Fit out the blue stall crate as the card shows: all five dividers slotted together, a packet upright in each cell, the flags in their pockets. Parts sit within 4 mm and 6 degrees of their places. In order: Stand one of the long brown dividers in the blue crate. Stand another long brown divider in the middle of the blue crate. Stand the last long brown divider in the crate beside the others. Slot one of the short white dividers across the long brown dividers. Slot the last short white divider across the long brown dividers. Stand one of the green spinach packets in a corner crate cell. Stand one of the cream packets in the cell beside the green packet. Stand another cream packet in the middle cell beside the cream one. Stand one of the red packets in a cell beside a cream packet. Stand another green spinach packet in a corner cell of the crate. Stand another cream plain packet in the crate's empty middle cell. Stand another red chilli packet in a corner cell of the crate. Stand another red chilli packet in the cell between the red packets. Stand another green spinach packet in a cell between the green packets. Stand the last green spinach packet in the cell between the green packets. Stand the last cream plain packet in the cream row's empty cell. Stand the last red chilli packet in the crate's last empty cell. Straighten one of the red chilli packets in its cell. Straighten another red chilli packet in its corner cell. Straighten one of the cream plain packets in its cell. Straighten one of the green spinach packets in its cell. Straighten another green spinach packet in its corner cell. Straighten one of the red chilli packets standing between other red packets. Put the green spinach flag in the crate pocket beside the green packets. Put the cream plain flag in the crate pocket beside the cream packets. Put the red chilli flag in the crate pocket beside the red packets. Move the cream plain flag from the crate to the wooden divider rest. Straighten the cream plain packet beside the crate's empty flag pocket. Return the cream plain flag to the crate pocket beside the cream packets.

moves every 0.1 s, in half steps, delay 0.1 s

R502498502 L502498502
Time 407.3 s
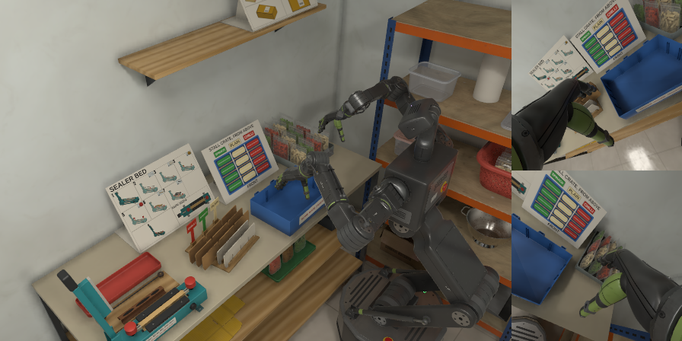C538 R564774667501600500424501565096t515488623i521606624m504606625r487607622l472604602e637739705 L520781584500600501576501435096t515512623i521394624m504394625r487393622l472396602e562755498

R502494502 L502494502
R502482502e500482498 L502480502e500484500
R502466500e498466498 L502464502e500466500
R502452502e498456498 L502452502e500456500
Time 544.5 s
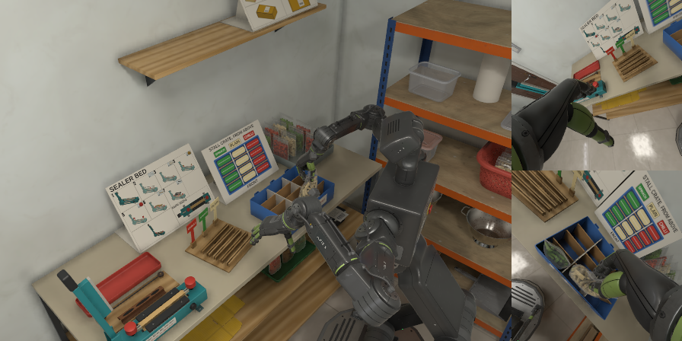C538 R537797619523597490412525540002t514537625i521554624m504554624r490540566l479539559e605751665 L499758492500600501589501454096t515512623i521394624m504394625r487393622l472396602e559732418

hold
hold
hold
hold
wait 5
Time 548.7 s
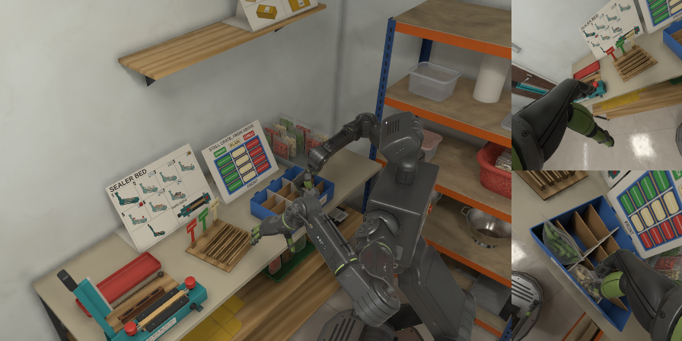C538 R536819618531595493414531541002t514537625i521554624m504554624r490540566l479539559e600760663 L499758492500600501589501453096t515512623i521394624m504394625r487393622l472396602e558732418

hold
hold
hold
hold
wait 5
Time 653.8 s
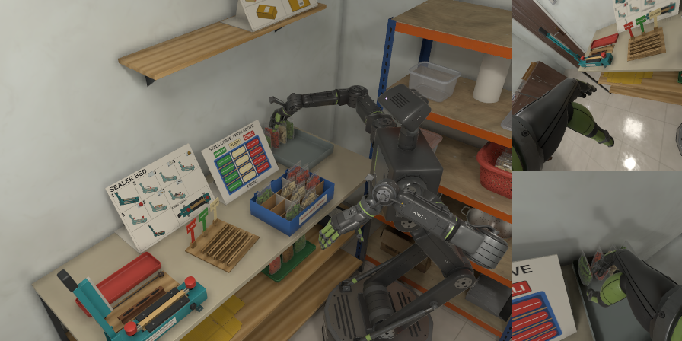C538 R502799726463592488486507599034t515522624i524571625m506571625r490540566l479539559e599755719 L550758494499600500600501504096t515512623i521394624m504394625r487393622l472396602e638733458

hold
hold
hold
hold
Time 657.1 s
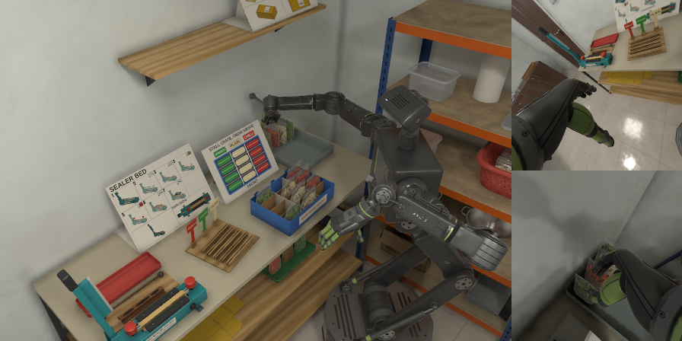C538 R490804741466593513545505589034t515522624i524571625m506571625r490540566l479539559e572757709 L550758494499600500600501504096t515512623i521394624m504394625r487393622l472396602e638733458

R498556500500502500500e495510495
R500552500
R502544500
R502528500
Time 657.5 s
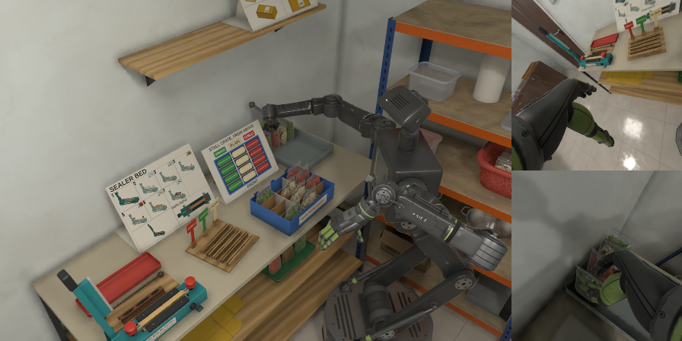C538 R489816741466593513547505588034t515522624i524571625m506571625r490540566l479539559e570760708 L550758494499600500600501504096t515512623i521394624m504394625r487393622l472396602e638733458

R502512500
hold
hold
Rt500503500i497494500m498495500
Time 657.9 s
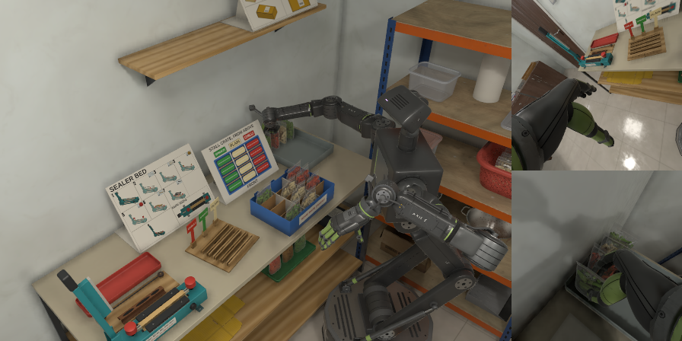C538 R489819741466593513547505588034t515522624i524571625m506571625r490540566l479539559e569761707 L550758494499600500600501504096t515512623i521394624m504394625r487393622l472396602e638733458

Rt500517500i498493500m497492501
Rt501517500i499493501m498492501
Rt501514500i500492501m499490500
Rt501508499i499492500m500489498
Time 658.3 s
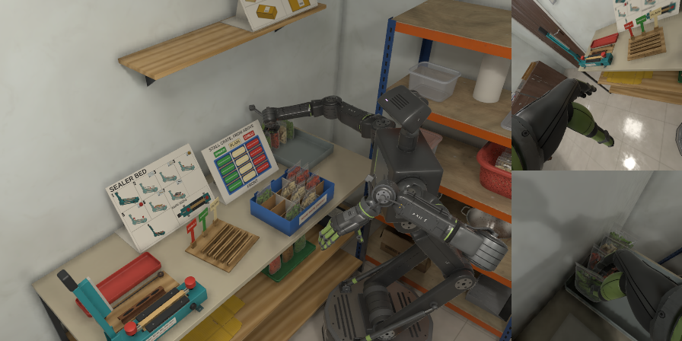C538 R489819741466593513547505588014t515535625i522565626m504564626r490540566l479539559e569761707 L550758494499600500600501504096t515512623i521394624m504394625r487393622l472396602e638733458

Ri499490498m500490497
Ri499491498
hold
hold
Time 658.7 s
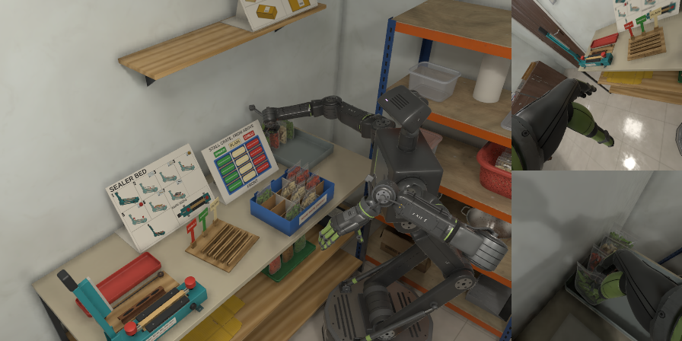C538 R489819741466593513547505588004t515537625i521556626m504555625r490540566l479539559e570761707 L550758494499600500600501504096t515512623i521394624m504394625r487393622l472396602e638733458

hold
R502492498
R502472498
R502446500
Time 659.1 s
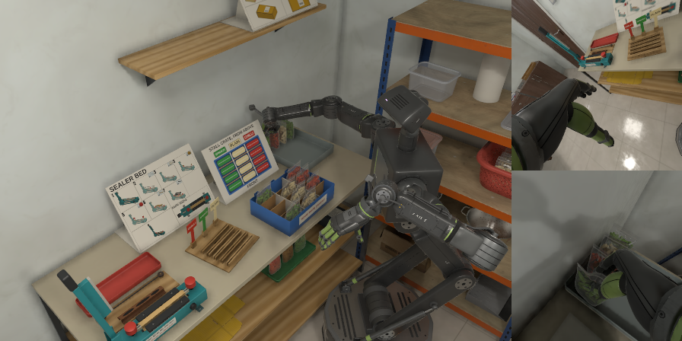C538 R490818741466593513547505588002t515537625i521555625m504555624r490540566l479539559e570761707 L550758494499600500600501504096t515512623i521394624m504394625r487393622l472396602e638733458

R502424500
R502408498
R502396498
R503392493500498500500
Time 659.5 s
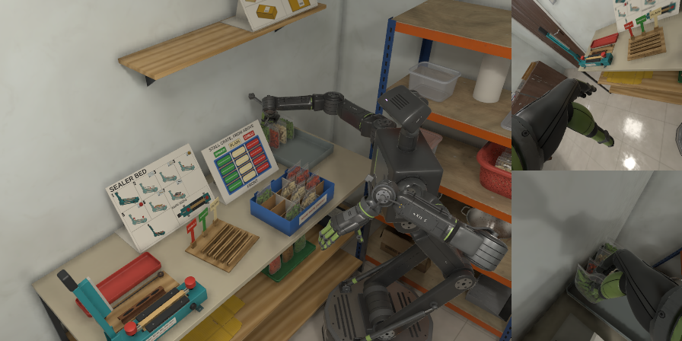C538 R489801741466593513547505588002t515538625i521555625m504554624r490540566l479539559e571757708 L550758494499600500600501504096t515512623i521394624m504394625r487393622l472396602e638733458

R504392481500494500500e502460500
R506394468500488500500
R506398460500486500500
R506400458500486500500
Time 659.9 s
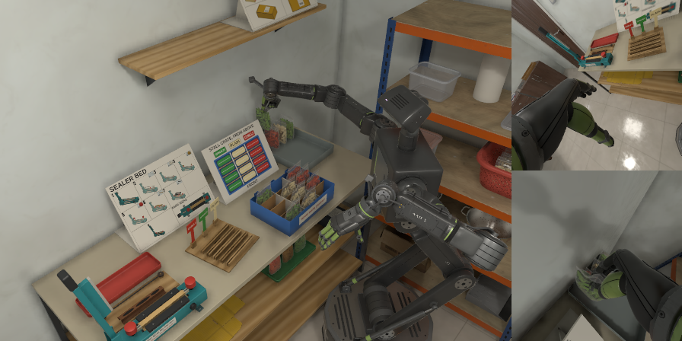C538 R490777736465593511541505591002t515538625i521555625m504554624r490540566l479539559e571749708 L550758494499600500600501504096t515512623i521394624m504394625r487393622l472396602e638733458

R505398456500484500500
R504402452500482500500
R505422438500478500500e501468494
R508446423500472500500
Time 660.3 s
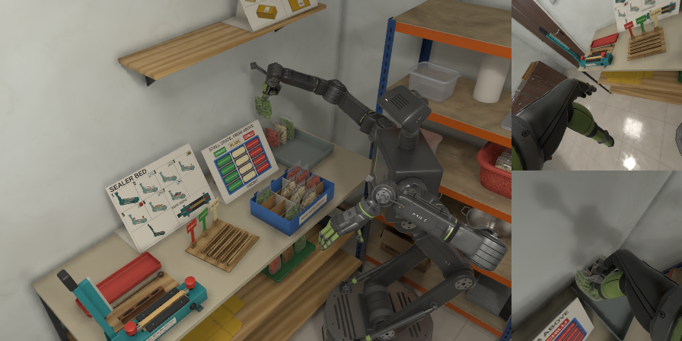C538 R491756726464593506529505596002t515538625i521555625m504554624r490540566l479539559e570742707 L550758494499600500600501504096t515512623i521394624m504394625r487393622l472396602e638733458

R510478412500466500500
R509506406500464500500
R509522406500464500500
R509526404498464498500
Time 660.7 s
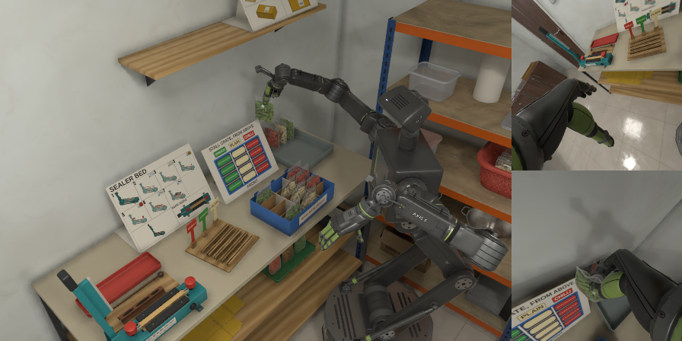C538 R492753706463593498504504600002t515538625i521555625m504554624r490540566l479539559e572741708 L550758494499600500600501504096t515512623i521394624m504394625r487393622l472396602e638733458

R508526402498464498500e505502503
R508526402500464500500e500502500
R510524402500464500500e493506497
R508524402498462498500
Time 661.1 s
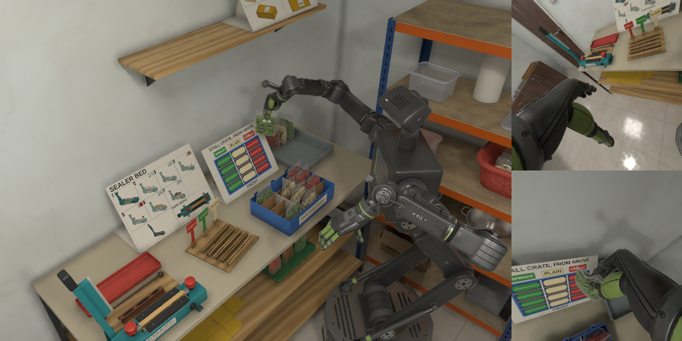C538 R494759684465593488476504597002t515538625i521555625m504554624r490540566l479539559e573742708 L550758494499600500600501504096t515512623i521394624m504394625r487393622l472396602e638733458

R506524403498462498500
R508526402500464500500
R508524402500464500500
R509524404498462500500e478500484
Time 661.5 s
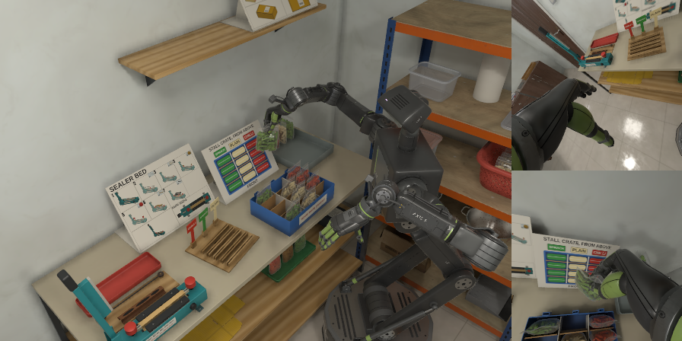C538 R496765662470593479451504587002t515538625i521555625m504554624r490540566l479539559e569744706 L550758494499600500600501504096t515512623i521394624m504394625r487393622l472396602e638733458

R509524404498462500500e478496482
R509524404500464500500
R508524402500464500500
R506524403498464500500
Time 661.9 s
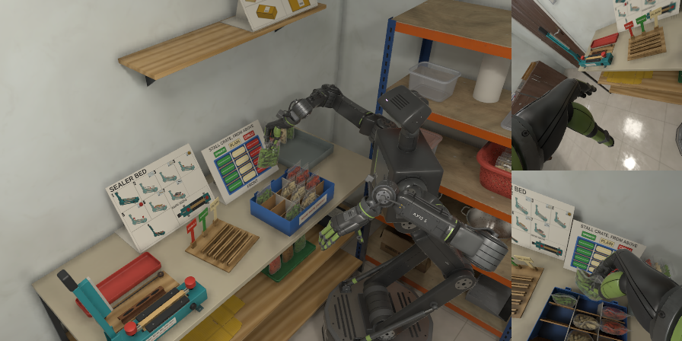C538 R498771640477593472428504570002t515538625i521555625m504554624r490540566l479539559e563744702 L550758494499600500600501504096t515512623i521394624m504394625r487393622l472396602e638733458

R507528405498464500500
R508536410500466500500
R505552438500476500500e477516478
R503566467500486500500
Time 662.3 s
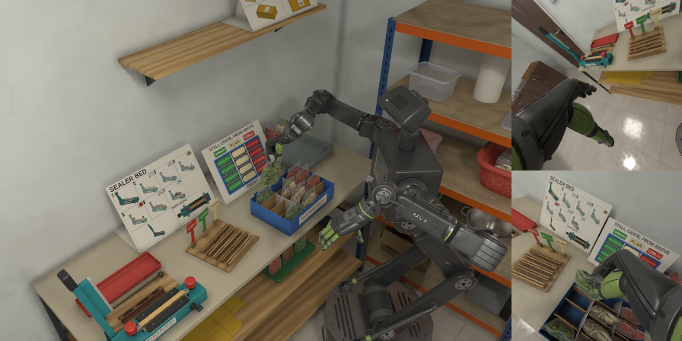C538 R499778619486593467413504549002t515538625i521555625m504554624r490540566l479539559e555747695 L550758494499600501600501504096t515512623i521394624m504394625r487393622l472396602e638733458

R502566489
R502552502498498500500
R503528504
hold
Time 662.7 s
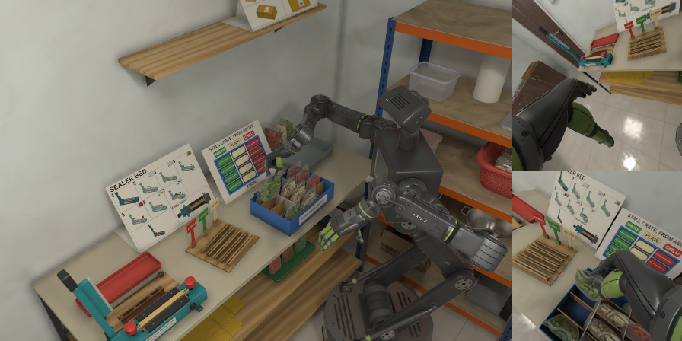C538 R499791616487593466411505545002t515538625i521555625m504554624r490540566l479539559e553753694 L550758494499600501600501504096t515512623i521394624m504394625r487393622l472396602e638733458

hold
hold
hold
hold
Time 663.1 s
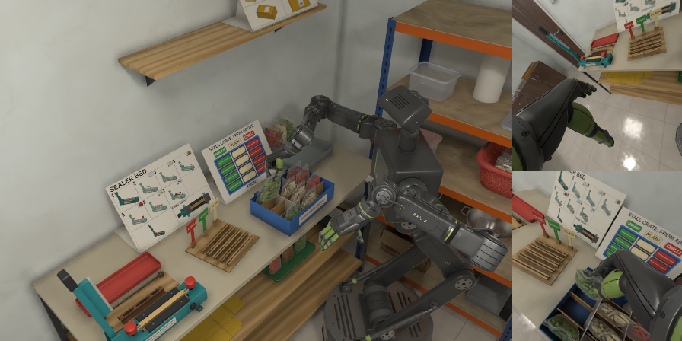C538 R499792616487593466411504545002t515538625i521555625m504554624r490540566l479539559e554753694 L550758494499600501600501504096t515512623i521394624m504394625r487393622l472396602e638733458

hold
R501498504
hold
R501498504
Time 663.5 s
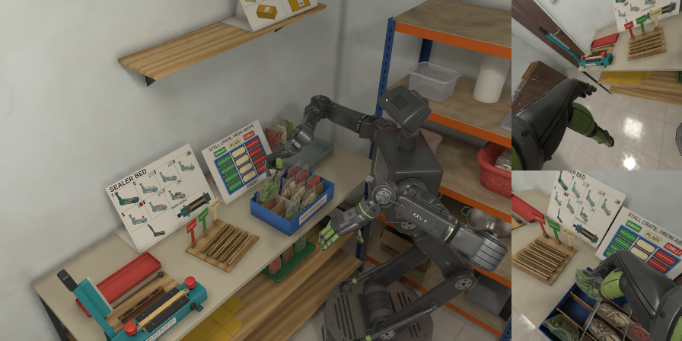C538 R499792617487593466411504545002t515538625i521555625m504554624r490540566l479539559e554753694 L550758494499600501600501504096t515512623i521394624m504394625r487393622l472396602e638733458

hold
hold
hold
R509502502500496500500
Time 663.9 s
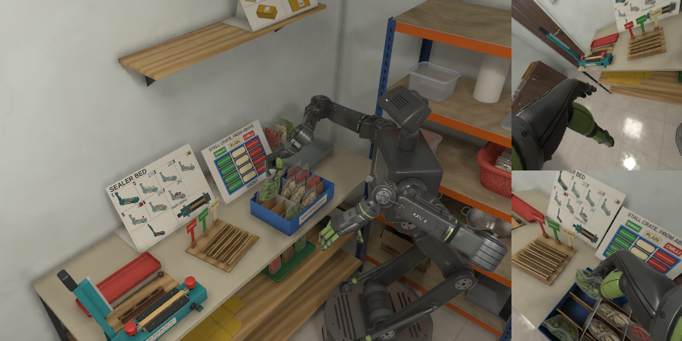C538 R499792617487593466411504545002t515538625i521555625m504554624r490540566l479539559e554753694 L550758494499600501600501504096t515512623i521394624m504394625r487393622l472396602e638733458

R515506501500490500500
R517508503502488500500
R517506503502488500500
R511504502500492500500
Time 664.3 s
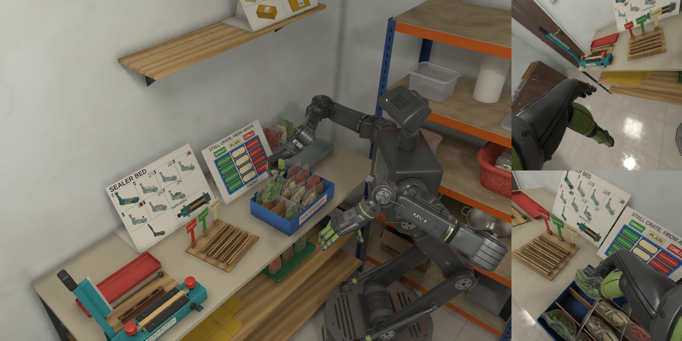C538 R502793617490593466408504539002t515538625i521555625m504554624r490540566l479539559e555754696 L550758494499600501600501504096t515512623i521394624m504394625r487393622l472396602e638733458

R504500501
hold
hold
hold
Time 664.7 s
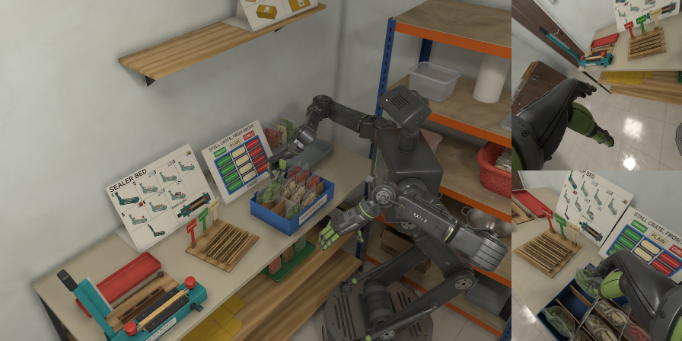C538 R503794617491593465407504537002t514538625i521555625m504554624r490540566l479539559e556755697 L550758494499600501600501504096t515512623i521394624m504394625r487393622l472396602e638733458

hold
hold
hold
R503502504498498498500
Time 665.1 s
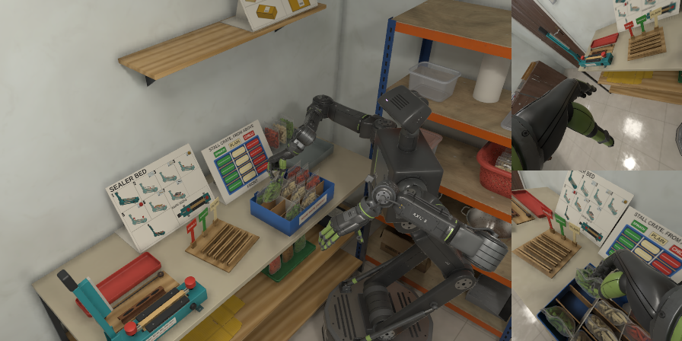C538 R503794617491593465407504537002t514538625i521555625m504554624r490540566l479539559e556754697 L550758494499600501600501504096t515512623i521394624m504394625r487393622l472396602e638733458

R504508507497498496500
R502514508497500496500
R501516506498500498500
R499518504498500498500
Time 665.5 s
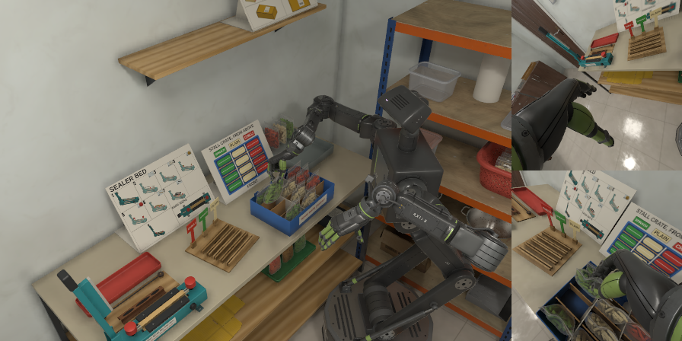C538 R503796618493593464407507536002t514538625i521555625m504554624r490540566l479539559e557756698 L550758494499600501600501504096t515512623i521394624m504394625r487393622l472396602e638733458

R498522502497498496500
R498530502495498495500
R496536503494500491500
R492540502497500486500e495508495
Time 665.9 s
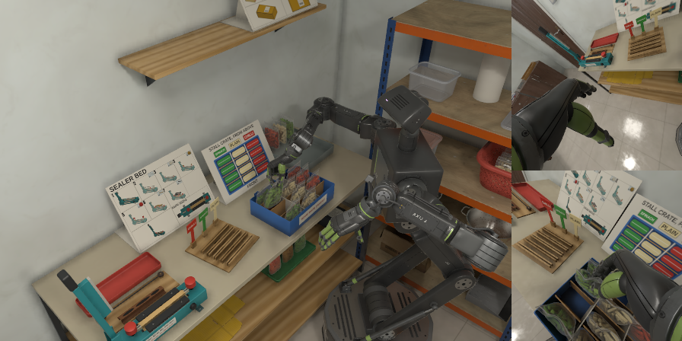C538 R503802618497592461407511535002t514538625i521555625m504554624r490540566l479539559e558758699 L550758494499600501600501504096t515512623i521394624m504394625r487393622l472396602e638733458

R490540500500498482500
R489546496503498483500
R491550494505500487500
R495544495506500491500
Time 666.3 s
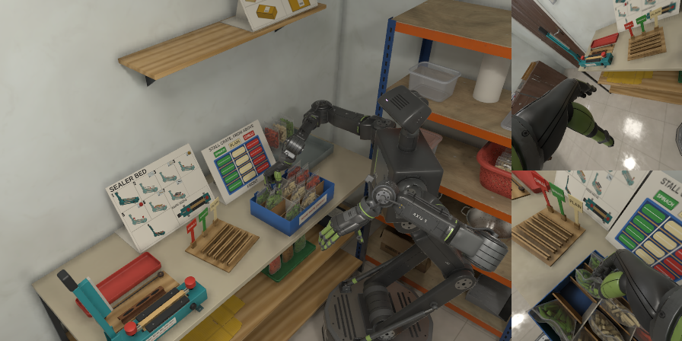C538 R501813617508592461409523534002t514538625i521555625m504554624r490540566l479539559e556761697 L550758494499600501600501504096t515512623i521394624m504394625r487393622l472396602e638733458

R497532496505500495500
R500516500
hold
hold
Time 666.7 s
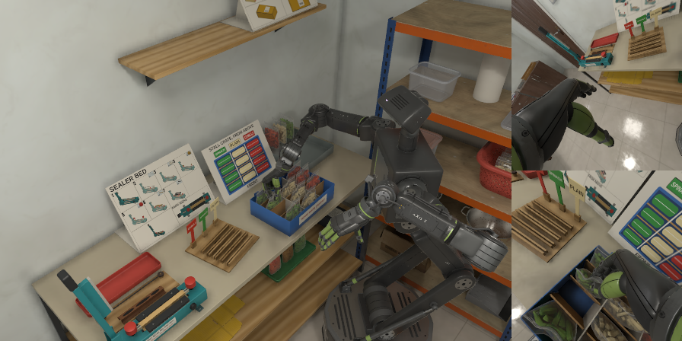C538 R500819616512593464410525535001t514538624i521554625m504554624r490540566l479539559e553764693 L550758494499600501600501504096t515512623i521394624m504394625r487393622l472396602e638733458

hold
hold
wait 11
Rt501491500i503511500m502511501
Rt501481499i504520499m503521501
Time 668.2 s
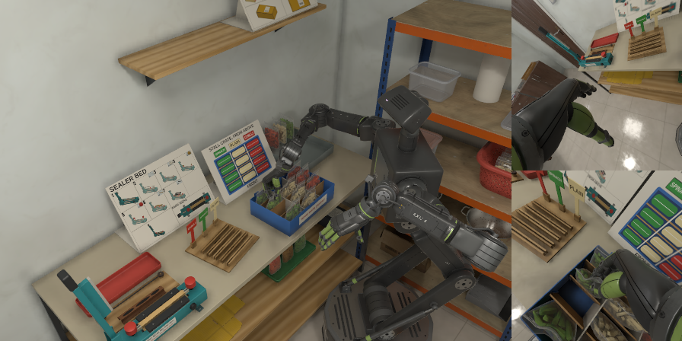C538 R500819616512593464410525535002t514538624i521554625m504555624r490540566l479539559e554764693 L550758494499600501600501504096t515512623i521394624m504394625r487393622l472396602e638733458

Rt501481499i504520499m504520501
R500494500t500491500i501509500m502508500
R500468500t500499500i499500501m500499500
R503440504500502500500t500502501
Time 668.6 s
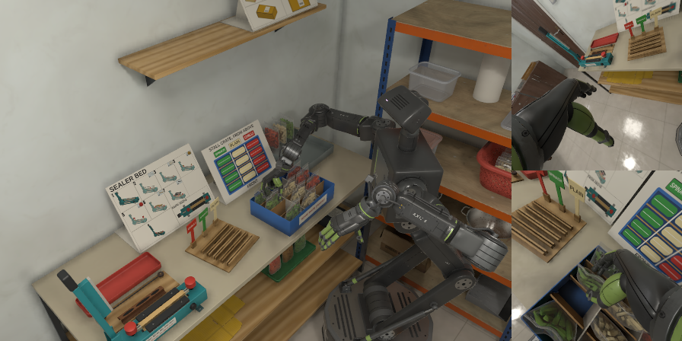C538 R500818616512593464410525535039t515520624i525574625m507574625r490540566l479539559e553764693 L550758494499600501600501504096t515512623i521394624m504394625r487393622l472396602e638733458

R506424519502506500500t500502500e506462511
R508422539502512502500i500499500e517458521
R511448571504520501500e532474536
R514482597506526501500e549490547
